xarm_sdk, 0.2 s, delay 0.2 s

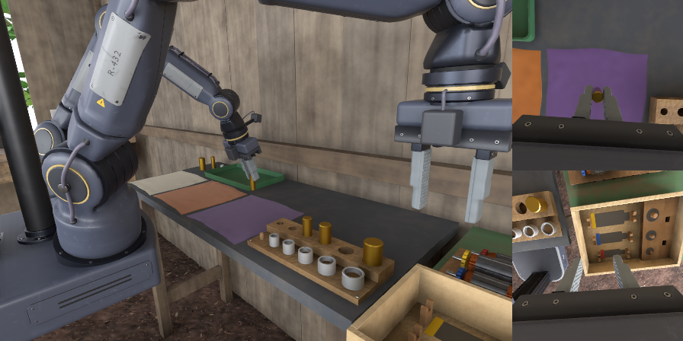R 359 -623 214, 0 0 -100, 0 -100 0, 47. L 487 -67 116, 34 0 -94, 0 -100 0, 15. Base. Camera -17 -752 359, 58 77 -26, 79 -62 -6
right.set_servo_cartesian([359.5, -623.0, 214.4, 180.0, 0.1, -0.1])
right.set_gripper_position(366)
left.set_servo_cartesian([487.0, -67.4, 116.5, -179.8, -19.8, -0.1])
left.set_gripper_position(119)
base.move(0.0, 0.0, 0.0)

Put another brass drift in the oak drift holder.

right.set_servo_cartesian([359.4, -623.0, 214.4, 180.0, 0.1, -0.1])
left.set_servo_cartesian([467.9, -140.2, 116.5, -179.9, -19.8, -0.1])
left.set_gripper_position(85)
